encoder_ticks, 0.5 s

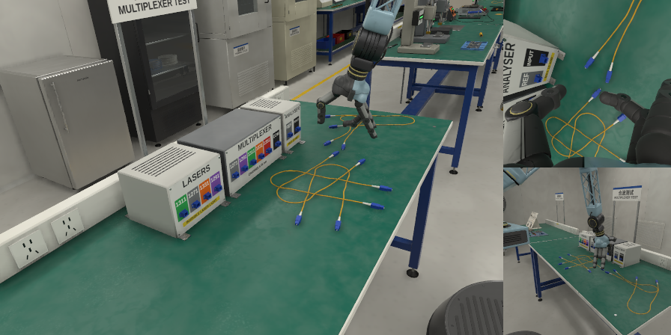R joints 32 45 13 120 59 -9 88, 663 -232 106, 33 -13 -94, -94 -16 -31, 58, tips 0 -50 175, 30 125 157, 0 31 161, -30 125 157. Torso joints 609. Camera 516 1005 585, 31 -83 -46, -95 -32 -7
2408,2562,2192,3409,2716,1942,3049,58,0,-50,175,30,125,157,0,31,161,-30,125,157,609

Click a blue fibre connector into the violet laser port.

2298,2558,2081,3395,2856,2018,3065,30,0,-31,158,30,125,157,0,22,160,-30,125,157,609
